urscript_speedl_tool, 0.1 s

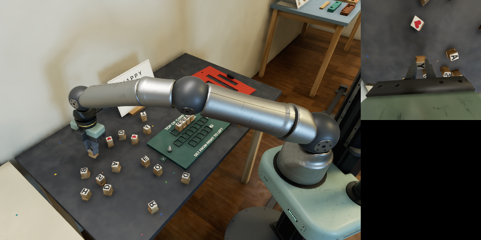R -320 736 645, -6 100 -7, 89 2 -45, 21. Base. Camera 786, 0 68 74, 100 0 0

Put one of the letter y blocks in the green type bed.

speedl(in_tool([0.113, 0.142, -0.122, -0.07, 0.13, -1.74]), a=5)
rq_move(255)
set_base([0.000, 0.000, 0.00])
